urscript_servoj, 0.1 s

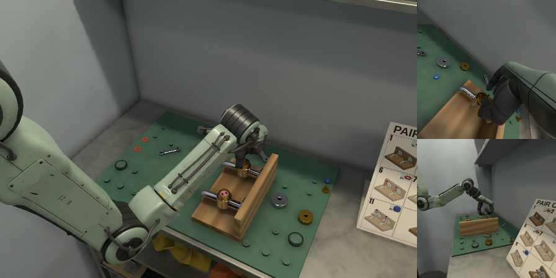R joints 13 11 104 18 -83 -27, 621 -43 113, 0 0 -100, 96 30 0, 11, tips 22 35 129, 23 78 131, 8 52 89, -13 49 79. Torso joints 755. Base. Camera 7 -443 841, 56 49 -66, 64 -77 -3
servoj([0.2241, 0.1984, 1.8237, 0.3080, -1.4519, -0.4712])
rq_move(231)
set_thumb([0.022, 0.035, 0.129])
set_index([0.023, 0.078, 0.131])
set_middle([0.008, 0.052, 0.089])
set_ring([-0.013, 0.049, 0.079])
set_torso([0.755])
set_base([0.000, 0.000, 0.0000])

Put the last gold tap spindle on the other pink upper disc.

servoj([0.2241, 0.2033, 1.8352, 0.3076, -1.4673, -0.4665])
rq_move(232)
set_thumb([0.022, 0.034, 0.129])
set_index([0.023, 0.077, 0.131])
set_ring([-0.013, 0.049, 0.080])
set_base([0.000, 0.000, 0.0001])
